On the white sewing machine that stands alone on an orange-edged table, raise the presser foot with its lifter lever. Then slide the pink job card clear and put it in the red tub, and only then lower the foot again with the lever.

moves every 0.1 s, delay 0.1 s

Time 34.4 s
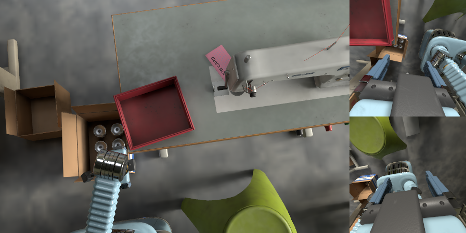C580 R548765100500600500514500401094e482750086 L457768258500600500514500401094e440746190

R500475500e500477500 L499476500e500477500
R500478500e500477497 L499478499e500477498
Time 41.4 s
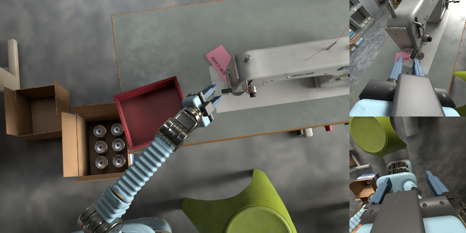C580 R548754100500600500514500401094e481737085 L529753317558550565545546424029e445740220

L490497505493486487500
L489497506493486487500
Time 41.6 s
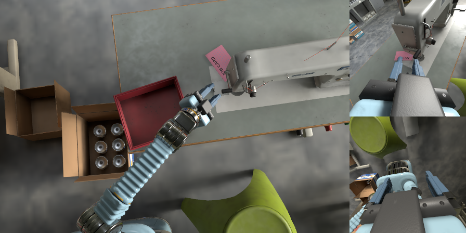C580 R548754100500600500514500401094e481737085 L527753318555549568557537427029e444739219

L489499507493487487500
L489500508492487487493
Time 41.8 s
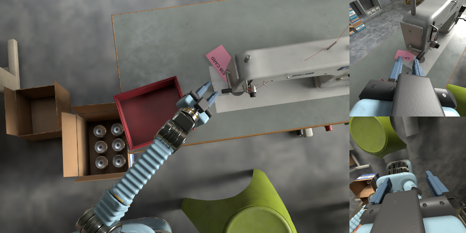C580 R548754100500600500514500401094e481737085 L525753320553547570567528431029e444739218

L489501509492487487500e504499498
L489503510493486488491e504500500
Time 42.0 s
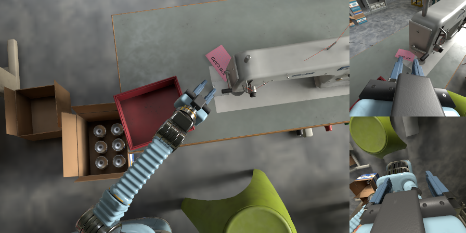C580 R548754100500600500514500401094e481737085 L524753321552547572573520435028e444739217

L488505512493486488500
L491506512493486487496
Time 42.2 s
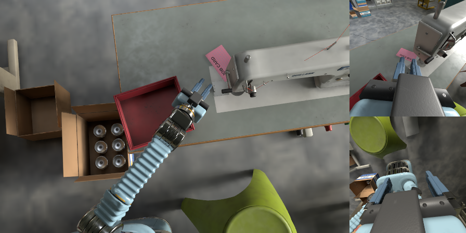C580 R548754100500600500514500401094e481737085 L521755324547546575582508443019e445739217

L491509514493486487500
L493511515493486487485
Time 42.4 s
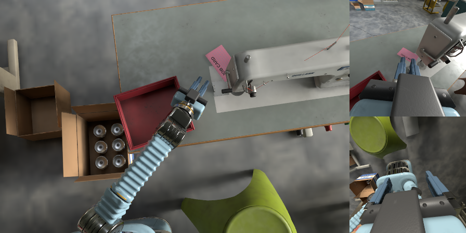C580 R548754100500600500514500401094e481737085 L519756327544546577588497452015e445739218

L495513516493487487500
L497515517493487487500
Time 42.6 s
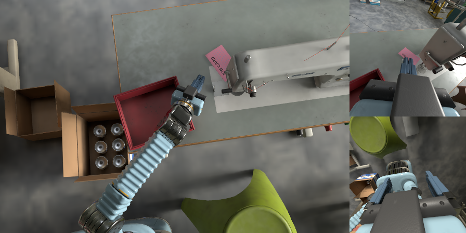C580 R548754100500600500514500401094e481737085 L518759330541546579591486461000e445740220

L499518518493487486500
L501520520494486486500
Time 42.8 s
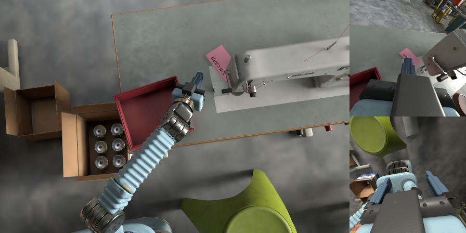C580 R548754100500600500514500401094e481737085 L518763334538547580592476470000e446742224

L505522521495486486500
L508524523495487486500
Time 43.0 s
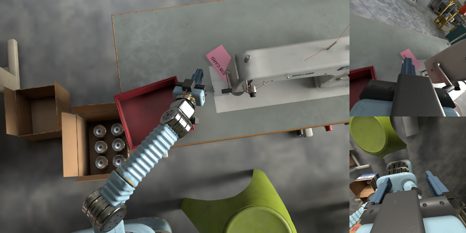C580 R548754100500600500514500401094e481737085 L518768339534547581592466481000e446744228

L511526524495487485500
L512527526496487485500
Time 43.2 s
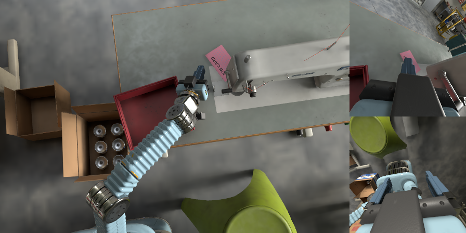C580 R548754100500600500514500401094e481737085 L520772342532547582590459488000e448747234

L515528527497487485500
L516528528497487484500
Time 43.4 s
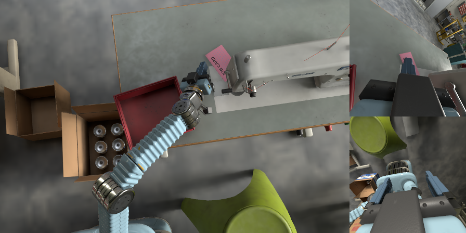C580 R548754100500600500514500401094e481737085 L523779349529546584585447500000e451752240

L516526526497487484500
L514522524497488485500e521529524
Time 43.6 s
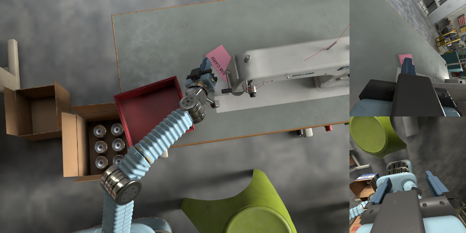C580 R548754100500600500514500401094e481737085 L526784354527546585580440507000e455757246

L509515517497489487500e517524518
L504509511497490489500
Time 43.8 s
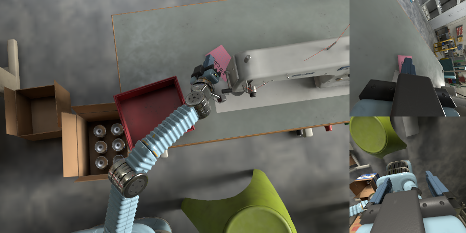C580 R548754100500600500514500401094e481737084 L530791360523545586570431517000e460763251

L502502505498493492500
L500500502499496495500
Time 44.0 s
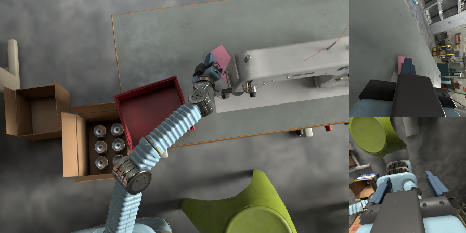C580 R548754100500600500514500401094e481737084 L531792362521546586565427522000e462767253

hold
hold
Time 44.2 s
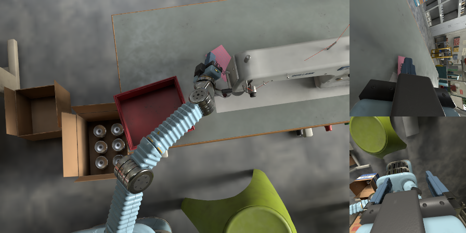C580 R548754100500600500514500401094e481737084 L531793362520546587561425525000e463768254

L500498499500500500500
hold
hold
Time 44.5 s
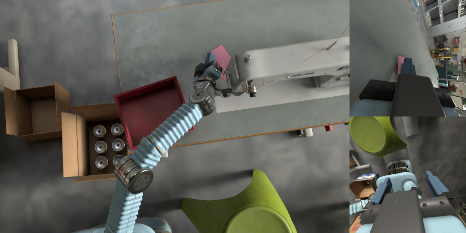C580 R548754100500600500514500401094e481737085 L531793362520546587561425526000e464768254

L499502499
L500506500
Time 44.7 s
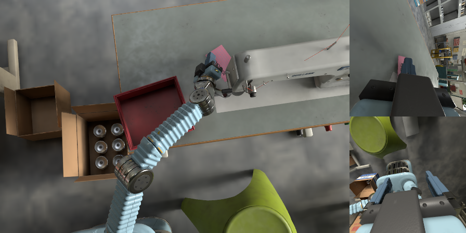C580 R548754100500600500514500401094e481737085 L531793362520546587561425526000e464768254

L499505506500503503500
L499501512500506507500
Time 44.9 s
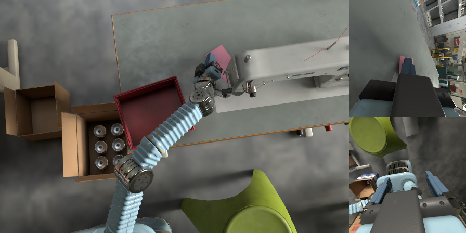C580 R548754100500600500514500401094e481737085 L531795363520546586561425525000e464768254

L495498513500510511500
L493498509500512513500
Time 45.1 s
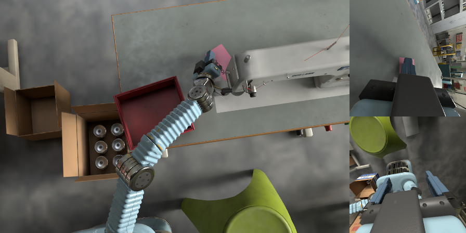C580 R548754100500600500514500401094e481737085 L531795366522547585567429522000e464770255

L489498506500513514500
L489498503501514514500
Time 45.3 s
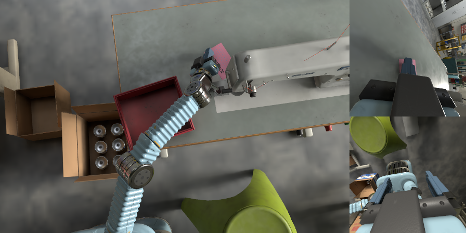C580 R548754100500600500514500401094e481737085 L530795367524549584573434517000e464773257

L488498501501514515500
L488498499501514515500
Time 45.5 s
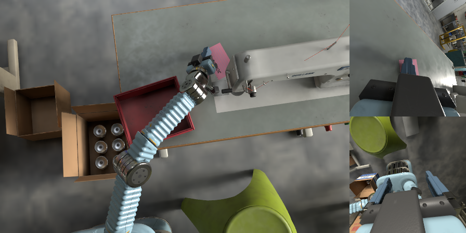C580 R548754100500600500514500401094e481737085 L527795368528551581583444507000e462773258

L488499498501515514500
L488499498502515514500
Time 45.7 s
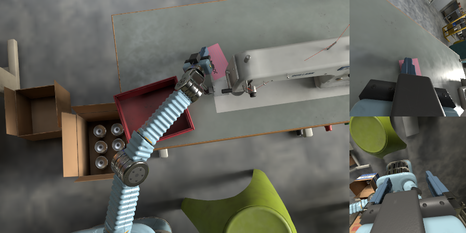C580 R548754100500600500514500401094e481737085 L525795368530554578588453498000e460773259

L488499497502514513500
L490499497502512512500
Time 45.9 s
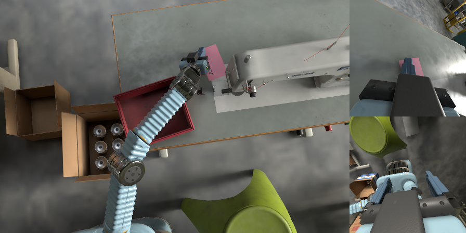C580 R548754100500600500514500401094e481737085 L523795368533556576592462488000e457773259

L491499497501510509500
L494499498501507506500
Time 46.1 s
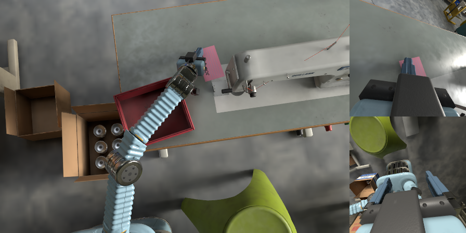C580 R548754100500600500514500401094e481737085 L521795367534557574593468482000e454773259

L496498498501504503500
L497497498501503503500
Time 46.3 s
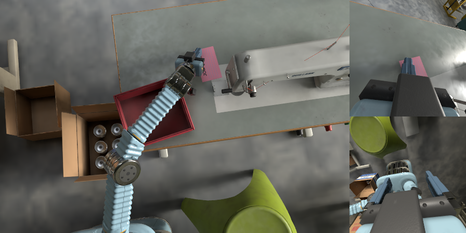C580 R548754100500600500514500401094e481737085 L520795367536559573593473476000e453773260

L498492498
L498486499500500501500
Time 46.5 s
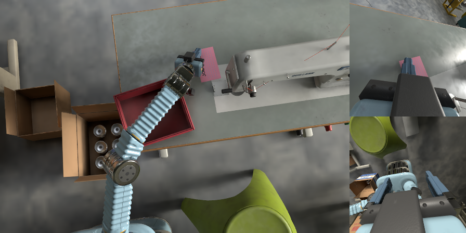C580 R548754100500600500514500401094e481737085 L519795367536559572593475474000e453773259

L500485496501497502500
L501487493502494505540
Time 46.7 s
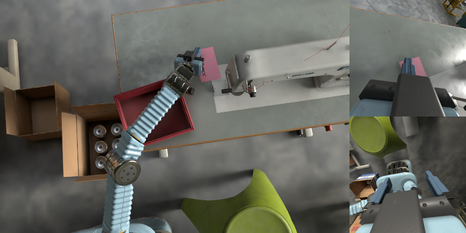C580 R548754100500600500514500401094e481737085 L519792367535559572594476474000e453773259

L503488485503490509540
L506489477504488511540e514485486
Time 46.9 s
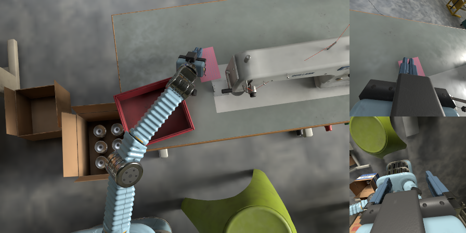C580 R548754100500600500514500401094e481737085 L520791365529559575596480478011e455771258

L508498475503487511540
L509508478502487510540
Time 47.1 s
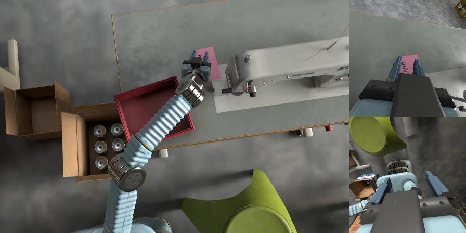C580 R548754100500600500514500401094e481737085 L521789360518559579598489486040e458768255

L507511484501488509540
L504507489500491507532
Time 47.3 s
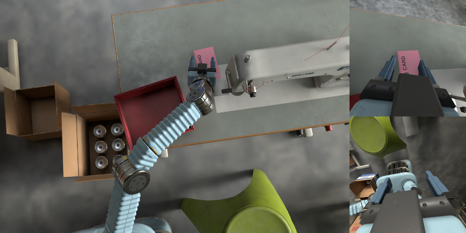C580 R548754100500600500514500401094e481737085 L523792356506559580600496495069e462767253

hold
L500500498
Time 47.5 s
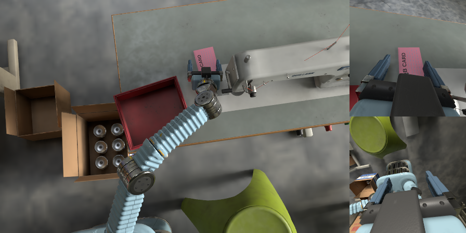C580 R548754100500600500514500401094e481737085 L524793355499559580600500501094e465767253

hold
L499498499
L500498499
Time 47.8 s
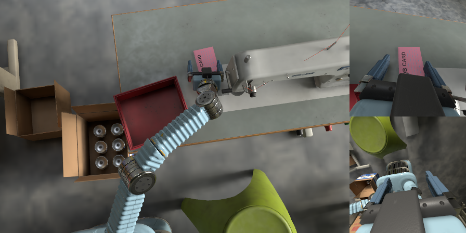C580 R548754100500600500514500401094e481737084 L524793354499560580600500501094e466768253

L505501499501501500500
L509503498502501500500
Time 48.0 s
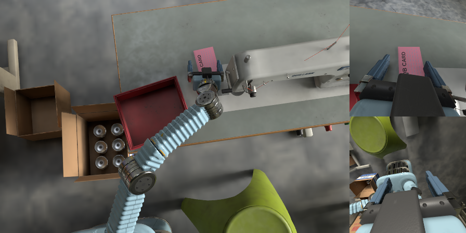C580 R548754100500600500514500401094e481737085 L524793354499560580600500501094e466768253

L507502499
L503500499
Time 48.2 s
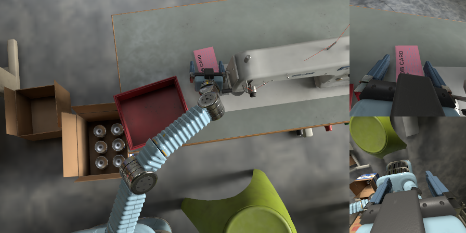C580 R548754100500600500514500401094e481737085 L526795354500558581600500500094e467768253

L500501499
L500503499
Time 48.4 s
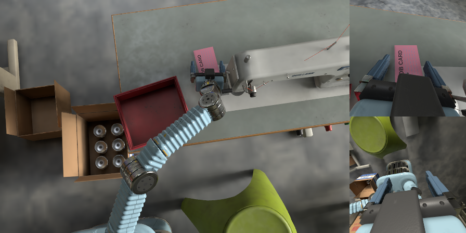C580 R548754100500600500514500401094e481737085 L526795354500558581600500500094e468769253

L499502499
hold
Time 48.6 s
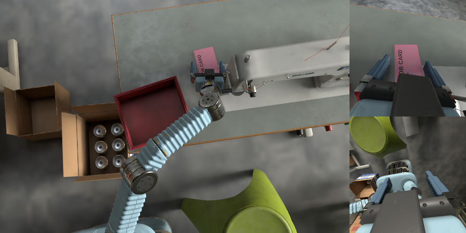C580 R548754100500600500514500401094e481737085 L527796354500558581600500500094e467769253

hold
hold
L499499499500500500497
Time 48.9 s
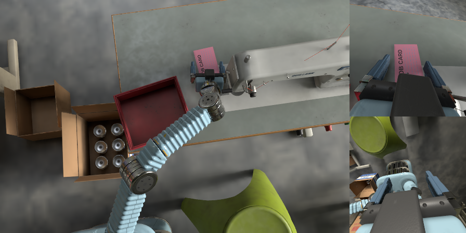C580 R548754100500600500514500401094e481737085 L527796354500558582600500500094e467769253

hold
L499499499500500500497
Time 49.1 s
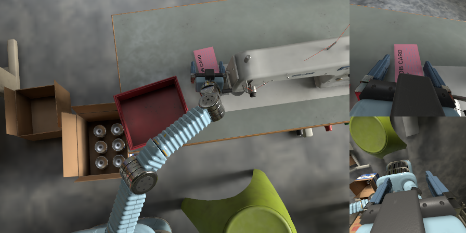C580 R548754100500600500514500401094e481737085 L527796354500558582600500500091e467768253

hold
L499499499500500500497
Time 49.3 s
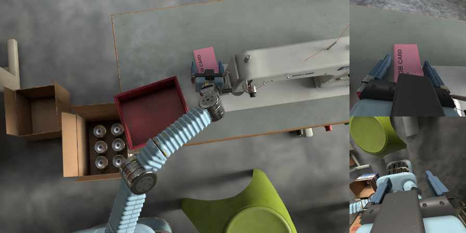C580 R548754100500600500514500401094e481737085 L527796354500558582600500500089e467768253

hold
L499499499499500500497
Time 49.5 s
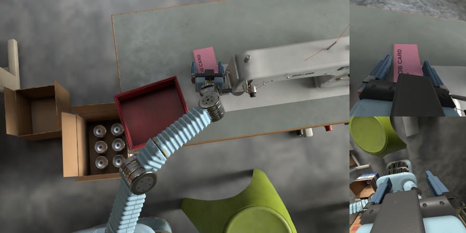C580 R548754100500600500514500401094e481737085 L527796354500558582600500500086e467768253

hold
L500499500500500500497
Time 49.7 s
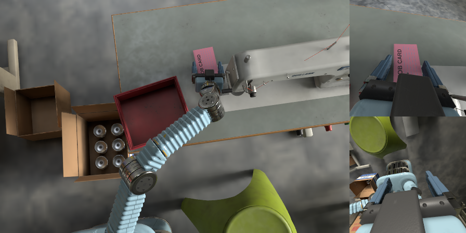C580 R548754100500600500514500401094e481737085 L527796354500558582600500500083e467768253

hold
L499499499500500500497
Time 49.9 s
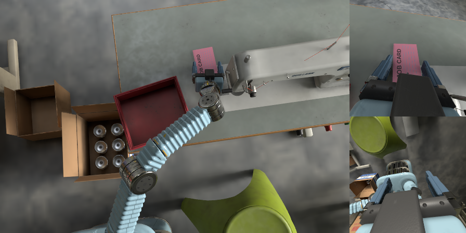C580 R548754100500600500514500401094e481737085 L527796354500558582600500500080e467768253

hold
L499499499500500500497
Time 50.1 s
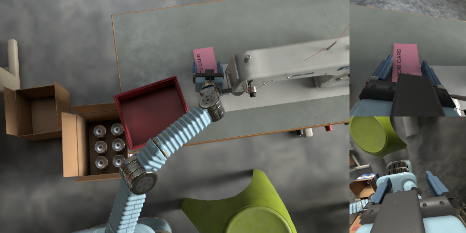C580 R548754100500600500514500401094e481737085 L527796354500558582600500500077e467768253

hold
hold
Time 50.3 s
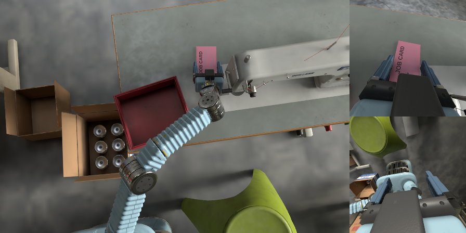C580 R548754100500600500514500401094e481737085 L527796354500558582600500500076e467768253

hold
L492489498499501500500
L485477497498504501500
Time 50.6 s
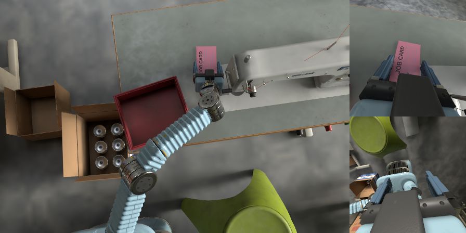C580 R548754100500600500514500401094e481737085 L527796354500558582600500500076e467768253

R499498499 L480462493496510502500
L479456489494515503500
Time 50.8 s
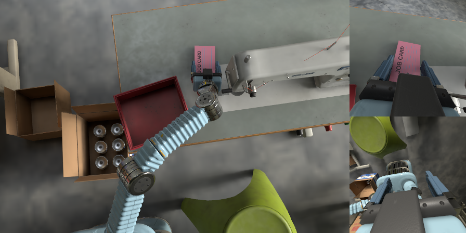C580 R548754101500600500514500401094e481737085 L524792354502559581600501497076e464766252

L477452483494518503500
L476455478494519504500
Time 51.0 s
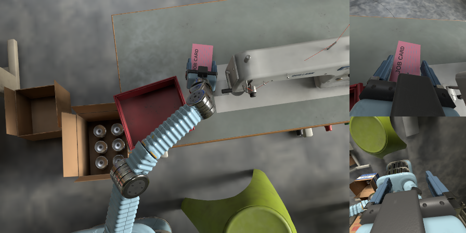C580 R548754101500600500514500401094e482737085 L521786353507561579599502490076e460762250

L473460472494519504500
L470469469493519504500e470479478
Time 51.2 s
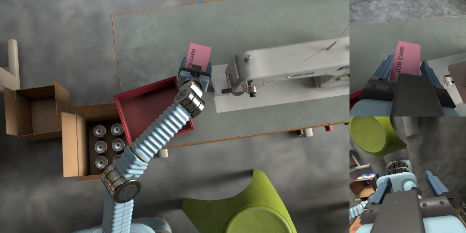C580 R548754100500600500514500401094e482737085 L515775348517565574596504474076e454757246

L465476464493519504500e470475470
L462482461493519504500e478473461
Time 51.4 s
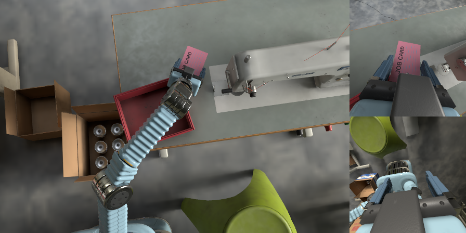C580 R548754100500600500514500401094e482737085 L509769342525569568592506461076e448753242

L461488459493518504500
L462493460492517504500
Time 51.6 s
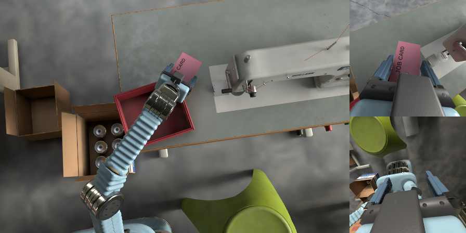C580 R548754101500600500514500401094e482737085 L501765334531572561586506449076e443747234

L462497460492517503500e513483462
L460499460492518503500e507489471
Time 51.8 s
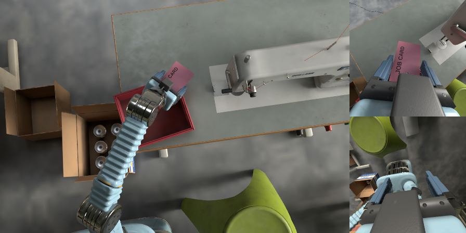C580 R548754100500600500514500401094e482737085 L494764326536576554579506438076e444741224

L462503462492517503500e500493479
R499499499 L466510467493515503500
